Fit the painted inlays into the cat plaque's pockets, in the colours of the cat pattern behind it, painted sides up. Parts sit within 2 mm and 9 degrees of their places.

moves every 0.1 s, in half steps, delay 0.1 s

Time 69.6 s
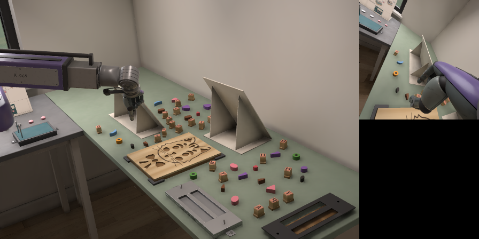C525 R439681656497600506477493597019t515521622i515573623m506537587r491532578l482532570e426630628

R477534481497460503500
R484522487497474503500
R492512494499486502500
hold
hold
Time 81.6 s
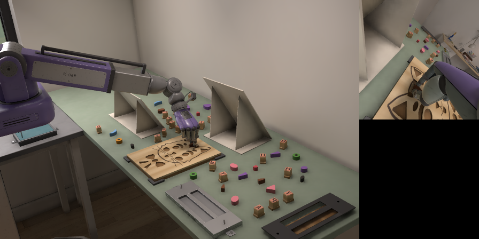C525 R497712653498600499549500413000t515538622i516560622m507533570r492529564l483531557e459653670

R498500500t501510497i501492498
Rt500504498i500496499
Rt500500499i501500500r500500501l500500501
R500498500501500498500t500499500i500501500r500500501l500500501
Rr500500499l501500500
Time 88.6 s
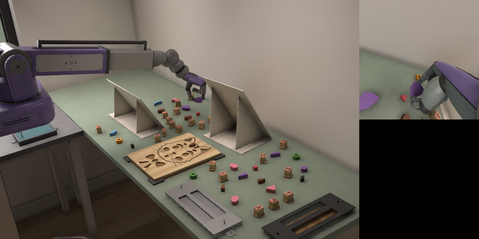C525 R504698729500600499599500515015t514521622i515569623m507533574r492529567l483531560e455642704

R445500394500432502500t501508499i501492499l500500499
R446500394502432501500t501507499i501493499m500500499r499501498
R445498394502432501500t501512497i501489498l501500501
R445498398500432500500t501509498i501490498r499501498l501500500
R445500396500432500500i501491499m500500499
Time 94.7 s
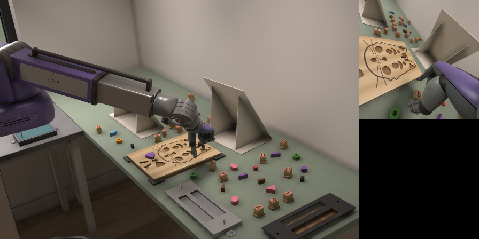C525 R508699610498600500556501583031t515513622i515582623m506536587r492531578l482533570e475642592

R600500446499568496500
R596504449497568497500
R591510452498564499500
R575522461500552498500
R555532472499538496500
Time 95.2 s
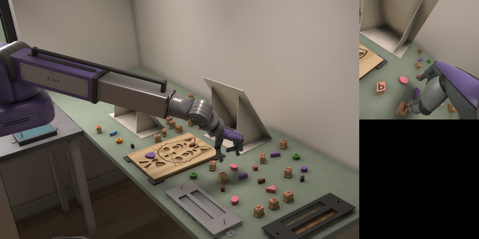C525 R533700596498600501592501538031t515513622i515582623m506536587r492531578l482533570e487645590

R531536484497524497500
R513530495
R502518500
hold
hold
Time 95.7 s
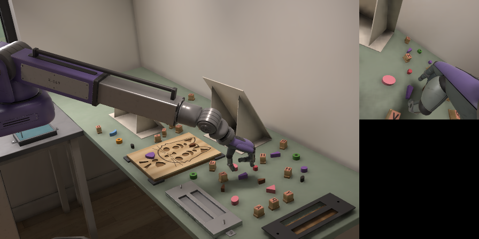C525 R539707593500600500597500525031t515513622i515582623m506536587r492531578l482533570e490651591

hold
R499516502t500503500
R499532502t500504500i500498500
R500538500
R500532500
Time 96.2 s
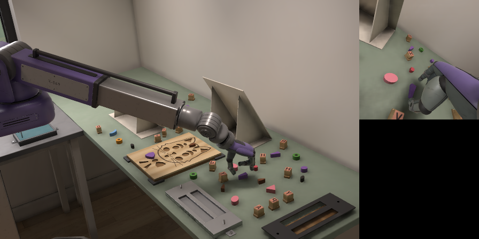C525 R539713594500600500597500525027t515516622i515580623m506536587r492531578l482533570e490655591

R498520500t500498500i500502500
Rt500502499i500497500m500500499r500500498l501500499
Rt500498500i500501500m500501500r499500500l501500500
Rt500501500i500498500
Rt500501500i499500500m500500501l500500501
Rt500507499i500494500m500499498r500500497l501499499
Rt501511498i501490499m500498496r501499496l501499496
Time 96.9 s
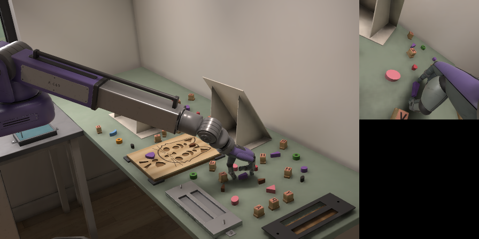C525 R539716594500600500597500525026t515517622i515579623m506536587r491531579l482532570e490658591

Rm500498496r501499496l502499496
Rt499495501i499495500m500501502r500500501l500501503
Rt499495501i499502500
Rt499501500i500497500m500501502r500500501l500501502
Rt500512498i501490498m500498496r500499496l501500497
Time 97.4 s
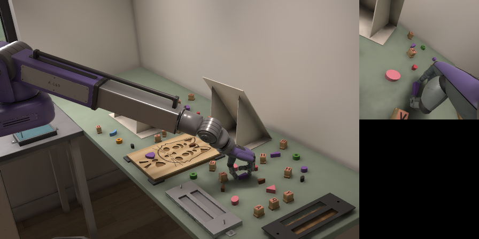C525 R539716594500600500597500525019t515520621i515571623m506536586r491531578l482532570e490658591

Rt501513498i502488498l502499496
Rt500500501i500501500m500501502r500501501l500500502
Rt500504500i500497500m500501502r500501501l500500502
Rt501509498i501491499m500499497r500499497l500500499
Rt501510497i501489498l502499496
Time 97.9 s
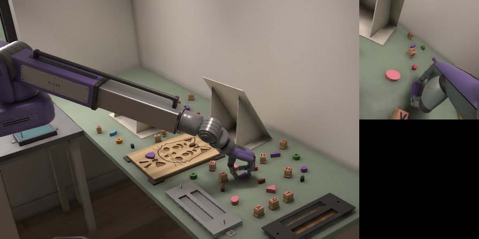C525 R539715594500600500597500525014t515524622i515569623m507536585r492531577l482531569e490658591

Rt501512497i501487498m500498496r500499496
Rm500499496r500499496l502500496
Rm500499496r500499496l501500496
Rm500499496r500499496l501499496
R498494500m500499496r500499496l500500497
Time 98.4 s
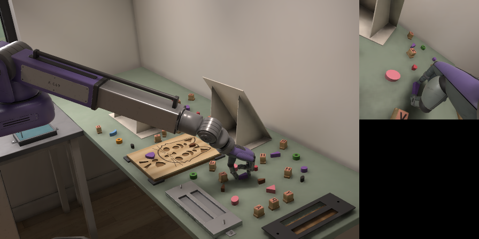C525 R539715594500600500597500525011t515524622i515568623m507533578r492529571l484531561e490658591

R498478500i502489498m500499496r500499496
R494456501500504500500t501511497i502490498m500499496r500499496l500501498
R479430505500518500500m500500496r500500496l500501498
R458422515500534500500t501512497i501489498
R436438522500556500500i501488498m500500498
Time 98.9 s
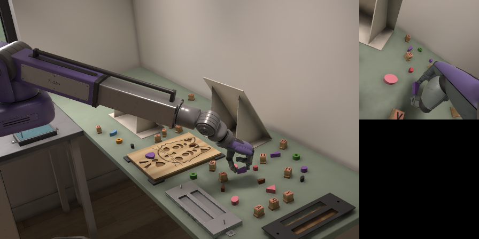C525 R536705594500600500599500516011t515524621i516568623m507532572r492528566l483531557e484646595

R418464527498572500500r500501498
R409484531498578500500m500500499
R407494532498580500500
R407500532498582500500
R407500532496584501500
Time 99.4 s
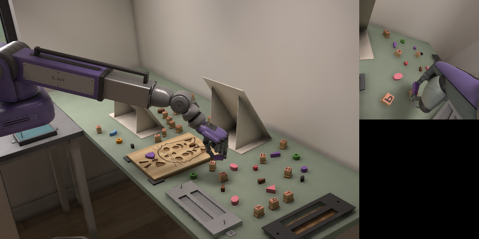C525 R514698602500600500588500453011t515525621i515568623m507532570r492529564l483531557e462642618

R409500531496582501500
R409500531497582503500
R408500529499582502500
R408500529499584502500
R406502530499582504500
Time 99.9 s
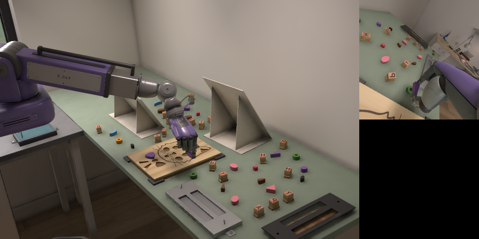C525 R490698610500600499533499405011t515525621i515568623m507532570r492529564l483531557e453641637

R407502532500582506500
R407502532501584506500
R409502531501582504500
R408508529501580504500
R416518527501574506500
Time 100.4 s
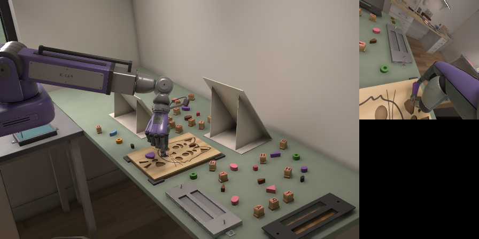C525 R466698618499600500461499408011t515525621i515568623m507532570r492529564l483531557e450641644

R435538520501558506500
R458550513501538504500
R479550507503520503500
R495536503
R500518500
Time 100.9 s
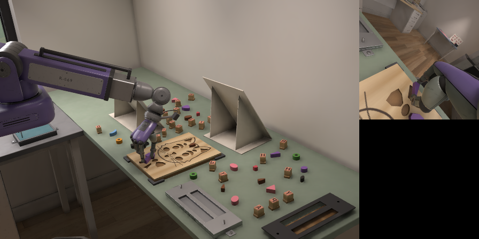C525 R454709622497600501429499429011t515525621i515568623m507532570r492529564l483531557e449650643

hold
hold
hold
R500502500496500501500
R500502500492498500500
R500506500
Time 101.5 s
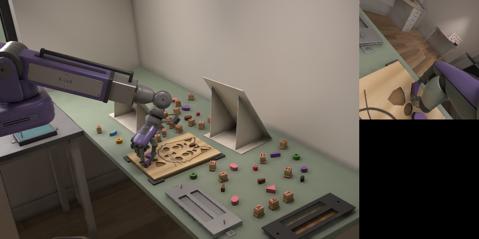C525 R454710622497600500430497429011t515525621i515568623m507532570r492529564l483531557e450652644

R498510500
hold
hold
hold
R500500500498500499500t501506499i501494499
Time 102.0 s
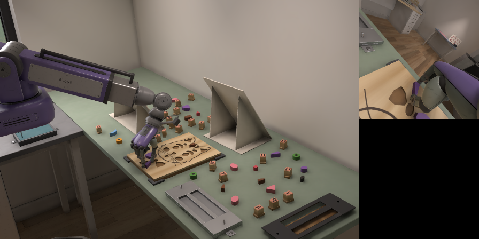C525 R454712622497600498430496429011t515525621i515568623m507532570r492529564l483531557e449653644

Rt501500500i500499500r500500501
Rt500499500i500501500r500500501
Rr500500499
Rt500499500i500501500r500500499
R500496498t500499500
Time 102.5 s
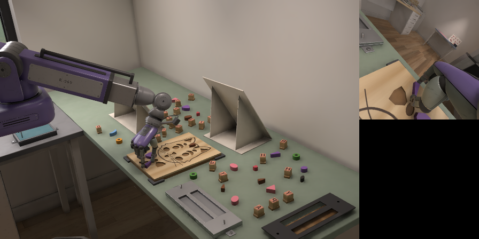C525 R454712622497600497430496429013t515523622i515570623m507532570r493529565l483531557e449653645

R501480498t500495500i500505500m500500501r500500501
R505462495t500494500i500506500m500500503r499500503l499501504
R525448483502494500500t500496500m500502511r499501509l500500505
R547442467502488500500t500499500m500501507l500500509
R574456450502484500500m500500507r500501506l500501507
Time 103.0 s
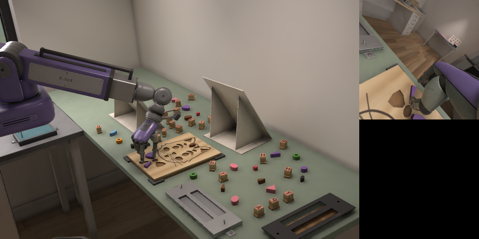C525 R458703619498600497432497427022t515518622i515576623m507533577r492529571l482531561e453645642

R594474437500480500500m499502507r500502505l499501506
R604488430500476498500m499503507r500501503l500501502
R604496430500476498500r500501502l500500502
R604500430501476498500m500501503l500500503
R604502430501476498500
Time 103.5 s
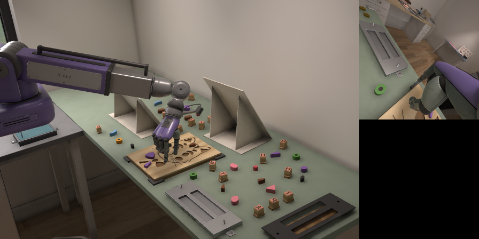C525 R483698603498600498447498415023t515518622i515577623m506536586r492531577l482532568e473642629

R604500429501476496500
R602500431499476496500
R601506433500476498500r499500500
R595512437501478498500
R579524447501482498500
